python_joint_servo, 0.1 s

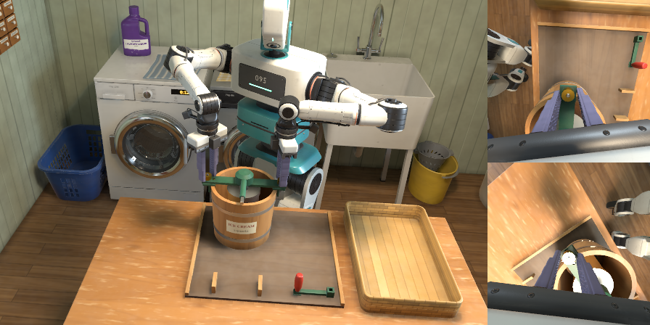R joints 107 -2 -105 65 -68 84 162, 496 47 242, 0 0 -100, -99 15 0, 36. L joints 114 62 -104 125 -77 89 -163, 361 249 245, 0 0 -100, 70 71 0, 36. Torso joints 395. Base. Camera 1481 894 1139, -68 -49 -55, -60 80 4
right.servo_j([1.871, -0.031, -1.832, 1.139, -1.183, 1.465, 2.828])
right.gripper.move(0.036)
left.servo_j([1.990, 1.077, -1.820, 2.184, -1.344, 1.557, -2.836])
left.gripper.move(0.036)
torso.move(0.395)
base.move(0.000, 0.000, 0.000)

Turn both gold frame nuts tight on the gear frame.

right.servo_j([1.849, -0.026, -1.800, 1.141, -1.219, 1.484, 2.464])
right.gripper.move(0.042)
left.servo_j([1.995, 1.075, -1.831, 2.184, -1.342, 1.551, -2.468])
left.gripper.move(0.042)
